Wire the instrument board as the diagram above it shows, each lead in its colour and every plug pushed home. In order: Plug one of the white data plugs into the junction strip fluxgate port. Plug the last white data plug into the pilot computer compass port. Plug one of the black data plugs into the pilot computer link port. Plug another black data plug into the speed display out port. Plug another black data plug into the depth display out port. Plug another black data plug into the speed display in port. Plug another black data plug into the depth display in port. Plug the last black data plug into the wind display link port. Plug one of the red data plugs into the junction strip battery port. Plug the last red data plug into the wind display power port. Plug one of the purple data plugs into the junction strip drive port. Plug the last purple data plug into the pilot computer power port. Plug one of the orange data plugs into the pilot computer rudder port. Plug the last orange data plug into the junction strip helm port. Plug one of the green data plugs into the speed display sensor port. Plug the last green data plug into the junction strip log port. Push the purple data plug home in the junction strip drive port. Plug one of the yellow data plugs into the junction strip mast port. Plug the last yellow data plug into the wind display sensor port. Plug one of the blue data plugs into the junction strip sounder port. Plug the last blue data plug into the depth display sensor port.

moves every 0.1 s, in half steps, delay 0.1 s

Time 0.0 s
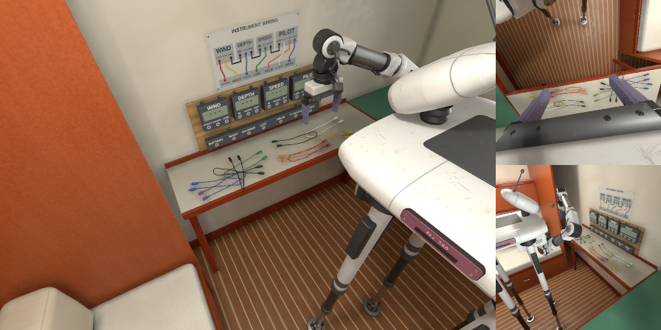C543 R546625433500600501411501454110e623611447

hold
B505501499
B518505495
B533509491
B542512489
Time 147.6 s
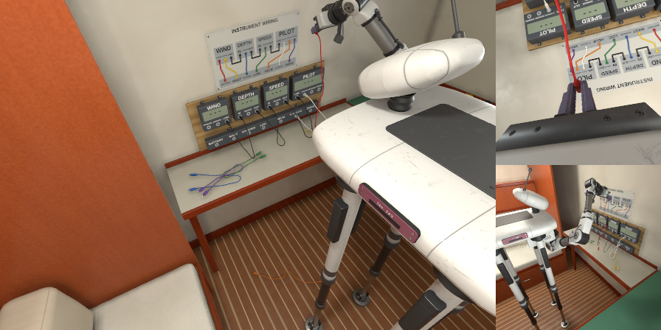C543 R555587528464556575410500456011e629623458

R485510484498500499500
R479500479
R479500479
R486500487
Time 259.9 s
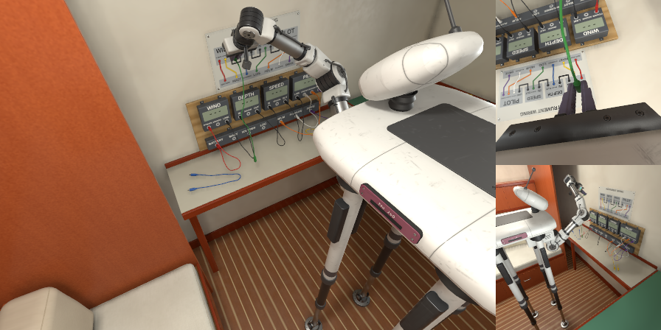C543 R475590491467564569410500457011e562610472

R477540469
R477562469
R481572474
R509556491
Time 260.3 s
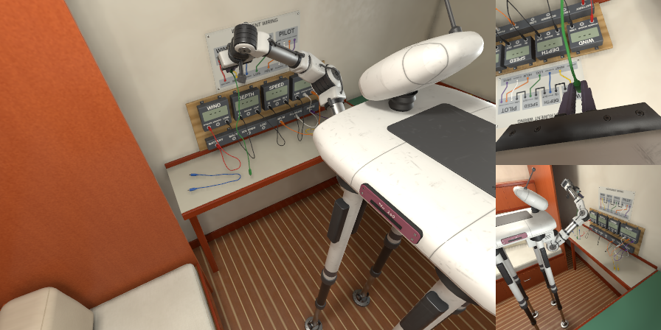C543 R470600484467564569410500457011e558613474

R538534509
R569520523498500499500e565520522
R585516531e589516518
R597512534e600520514
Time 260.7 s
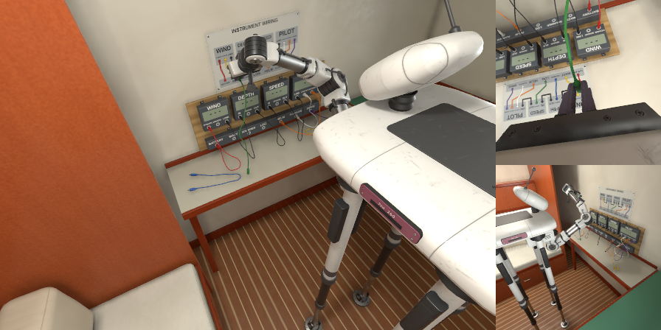C543 R480607487467564569410500457011e565619479

R600508536e606518505
R604510538496500498500e617510491
R602514537495500497500e613514485
R600524536491500496500e607518480
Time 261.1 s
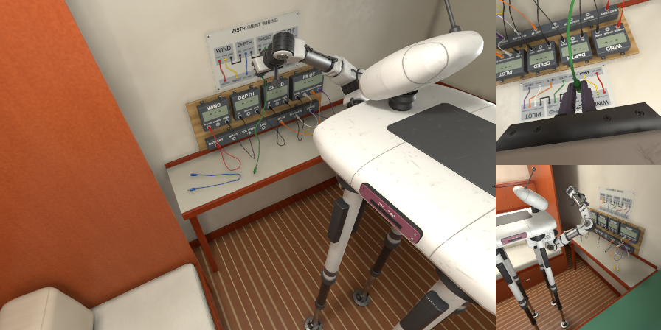C543 R501610494467565568410500457011e588623479

R596536536489500495500e599526478
R591550532489500495500e600530472
R585562531491500496500e593540471
R578572528493500497500e593538462
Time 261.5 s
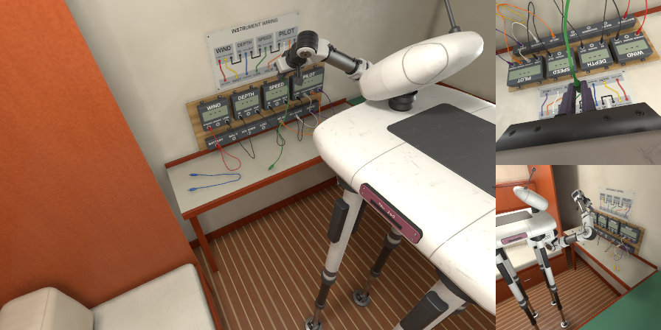C543 R521618501469571564410500456011e610628475

R572578525495500497500e582548466
R570578524495500497500e570564473
R570580526495500497500e559574477
R560588522493502497500
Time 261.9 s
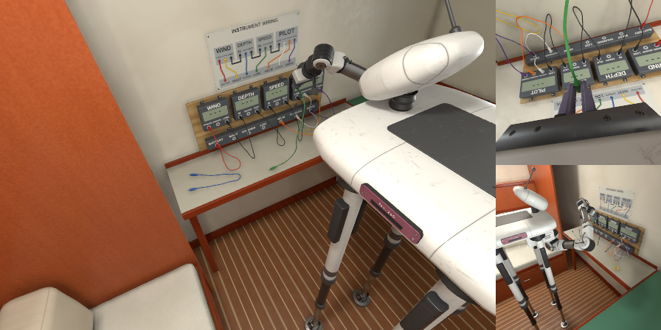C543 R536635507470574561410500456011e628639468

R546594515490502493500
R520602505486500491500
R496606503482500491500e502544505
R474600517482500491500e482528520
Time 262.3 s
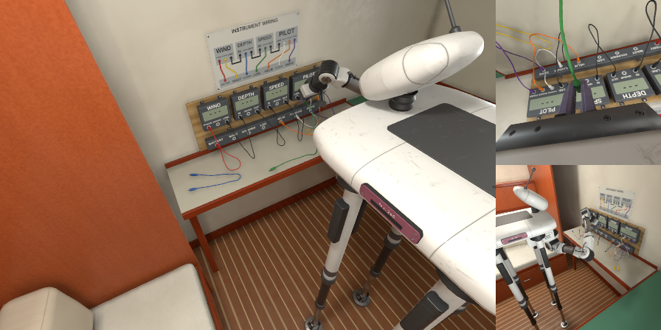C543 R544655510474580555410500457011e636654465

R462586539486500493500e465520532
R455566563491500496500e455516539
R453550577495500497500e453514540
R453538586e449504538
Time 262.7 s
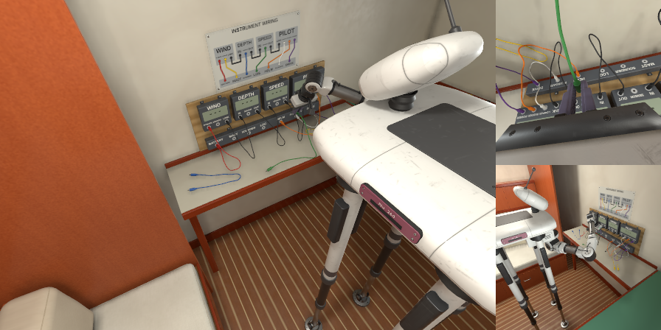C543 R536672520478586546410500457011e630660470

R452534588500500500500
R456526585501500498500
R461518579
R467508566500500500500e450512527
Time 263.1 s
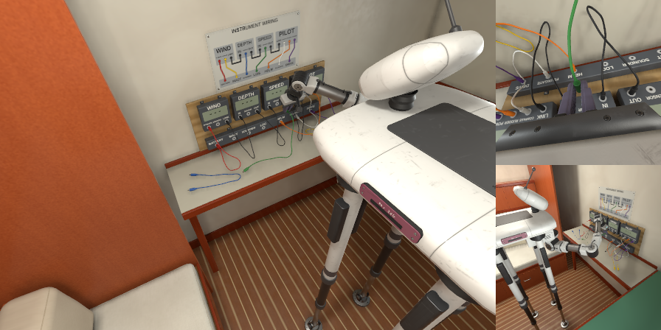C543 R527679535478587545410500457011e619661479

R475504552
R486500531
hold
hold
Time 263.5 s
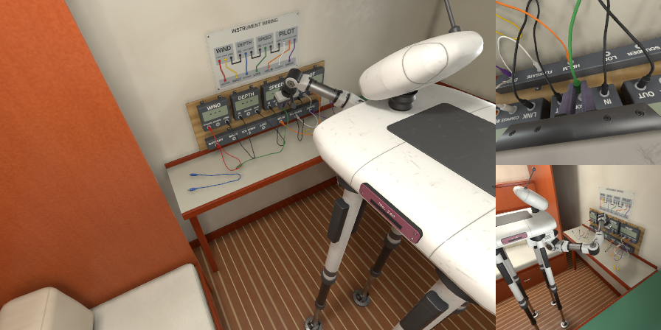C543 R522680547478587545410500457011e610663483

hold
hold
hold
hold
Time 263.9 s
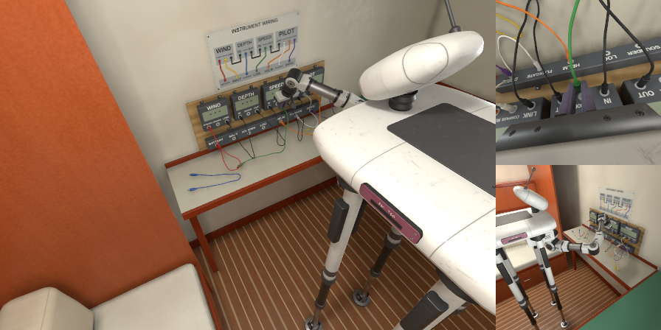C543 R522680547478587545410500457011e610663483

hold
R494500513502500501500
R487498523504500502500
R486500524
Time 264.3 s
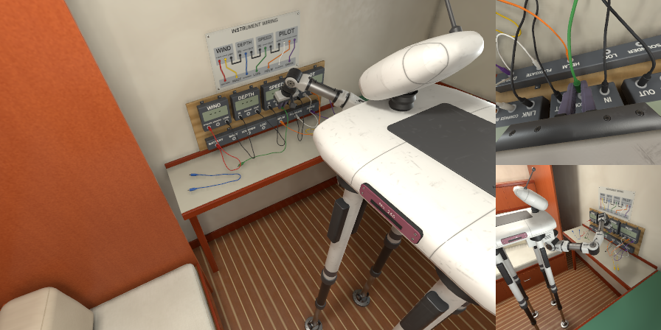C543 R521680548478586546410500457011e610663483

R488500521
R491502520
R491502520
R490504522
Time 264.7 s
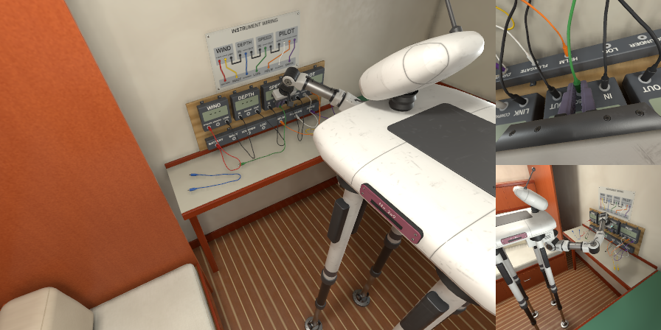C543 R519680552478586546410500457011e606663485

R489506524
R490506522
hold
hold
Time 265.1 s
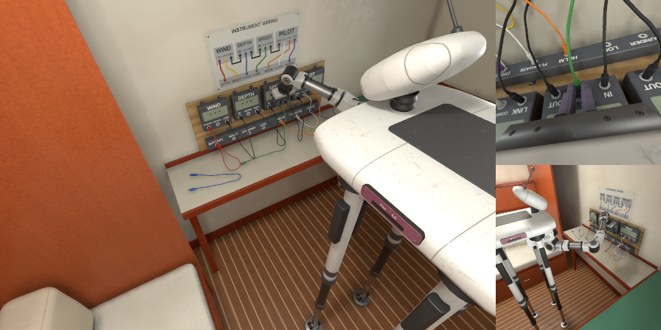C543 R519680553479587544410500457011e604662485

hold
R493506514
R496504509e508498497
R497502505
R499500502505500503514
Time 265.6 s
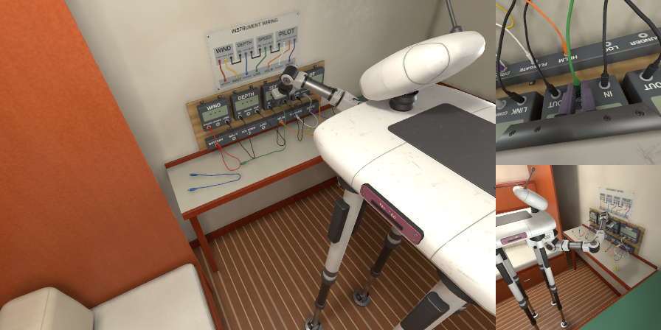C543 R519680553479587545410500457011e604662485

hold
R499498502
hold
hold
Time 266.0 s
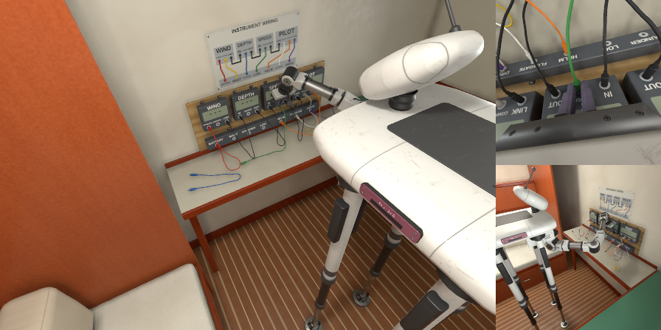C543 R519680553478586546410500457011e605662485

hold
R501498498
R507482486500498500500
R510464469500496500500
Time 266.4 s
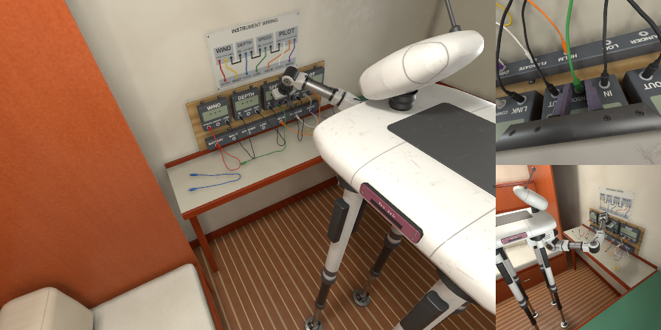C543 R519679553478586547410500457025e606662485

R508462440502486501500
R505474414501474503500e545504479
R502488397501466503500e554516475
R496500390503460504500e546528477
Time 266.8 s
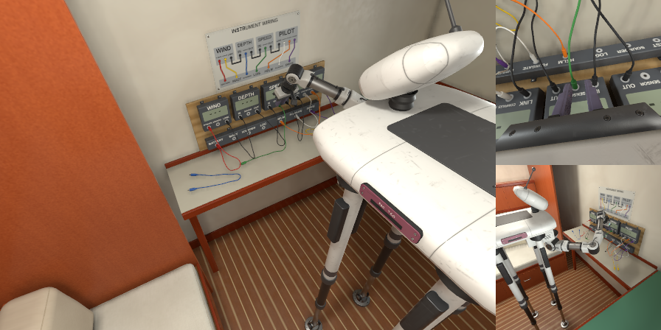C543 R520673541472585545415500448025e612661482

R484514389503456504500
R476528391503454504500
R463546401501454503500
R451558411501456503500e500552496
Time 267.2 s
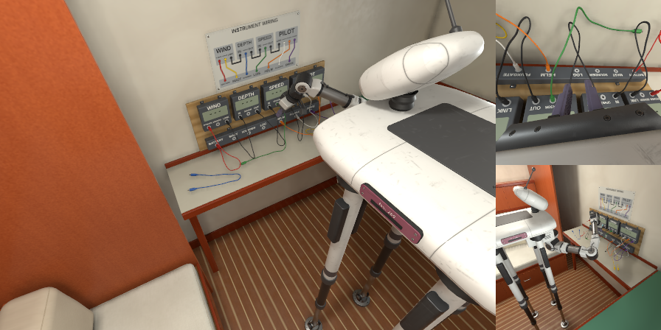C543 R518675518458583537434500425025e620669478

R444570423501458503500e492554498
R441574433500458504500e485558499
R438574433500458504500
R439572432500458504500
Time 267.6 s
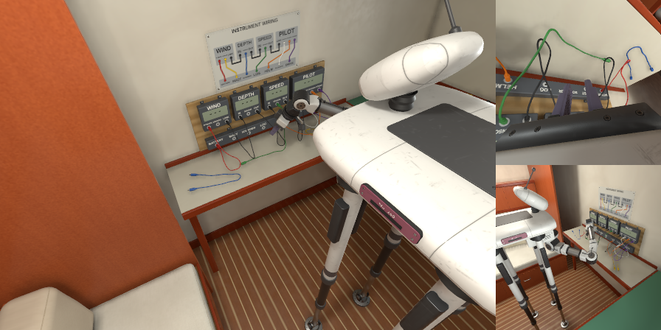C543 R506689502447582523460500408025e618680477

R441568428500458504500
R441564428500458504500e471544502
R435554450500460504500
R433544484501464503500
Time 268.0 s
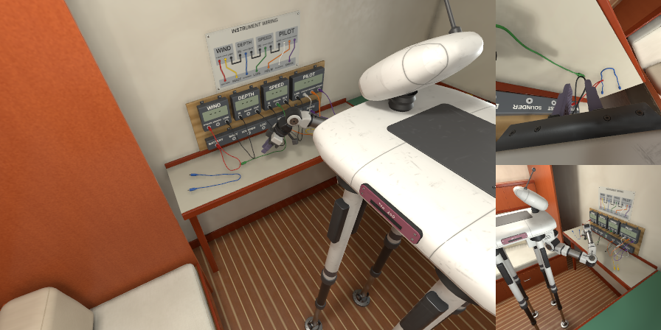C543 R494704487440580506490500400025e612692477

R436536527499478502500
R444528558
R453530549
R462532524
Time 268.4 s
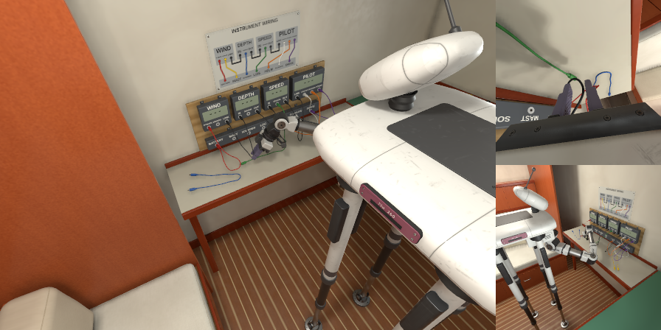C543 R480711490439579495508500400025e601695481

R479522508e485502504
R495508502
hold
hold
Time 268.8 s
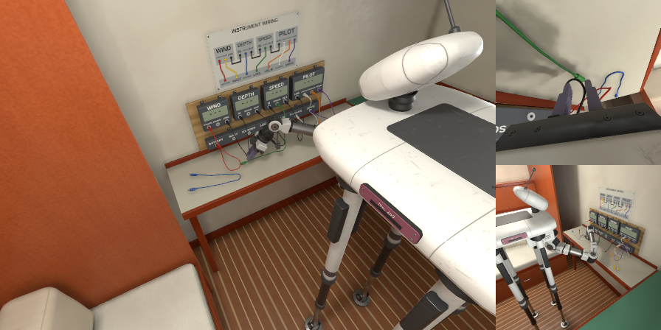C543 R475716494439579495507500400025e596696482

R511498481
R524498463
R533498449
R533502445
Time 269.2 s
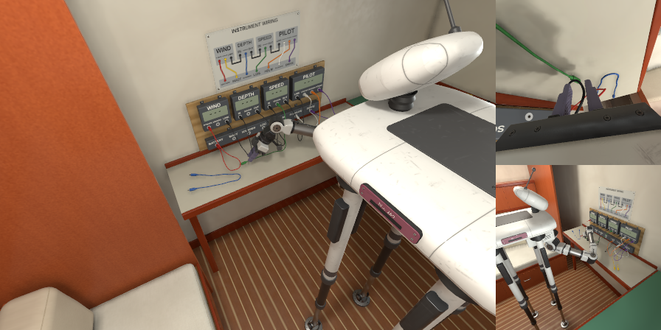C543 R476716491438579495507500400025e599697481

R515514445e519510489
R494526455
R480528486499498497500
R473526516
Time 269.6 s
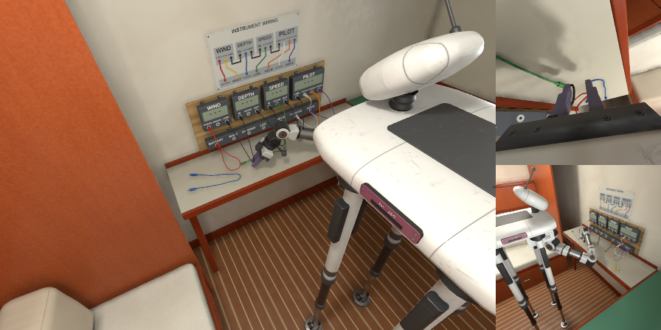C543 R480717481437578497506502400027e603699478

R472520536
R473512547
R474504550
R477502544
